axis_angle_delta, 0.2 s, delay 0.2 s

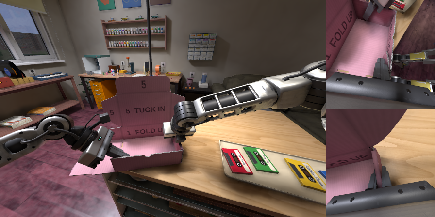R 482 -114 826, 49 0 -87, 0 -100 0, 9. L 393 78 845, 0 -70 -71, -100 0 0, 0. Base. Camera 130 -13 1168, 87 -13 -48, -15 -99 0

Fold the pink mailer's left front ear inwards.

right position: 0.1 0.0 -0.2; rotation: -0.02 -0.95 -0.30 1.0; gripper: 0.0
left position: 3.4 3.3 0.9; rotation: -1.00 0.02 -0.01 4.0; gripper: 0.0
